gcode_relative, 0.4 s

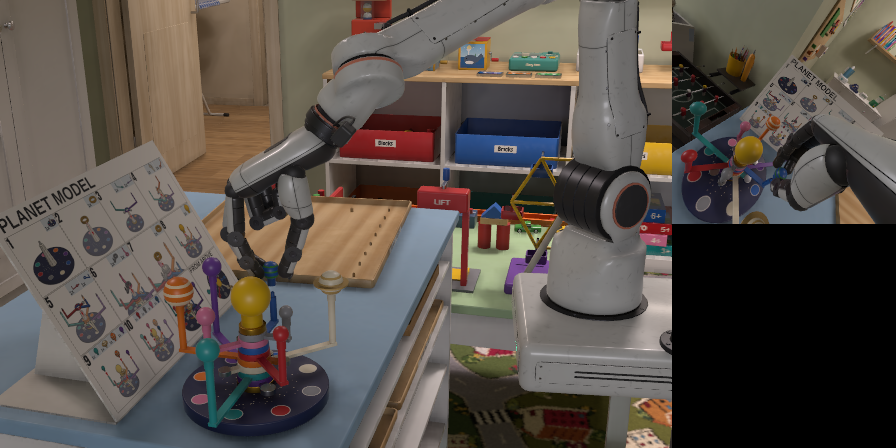R 531 284 163, 0 1 -100, 100 0 0, 16, tips 21 47 177, 34 83 178, 8 85 178, -15 60 79, -31 59 72. Base. Camera 268 1311 590, 16 -93 -33, -99 -16 -2

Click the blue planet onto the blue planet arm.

G91 G1 X-0.2 Y-1.3 Z-9.1 A0.0 B0.0 C0.0 S0.7
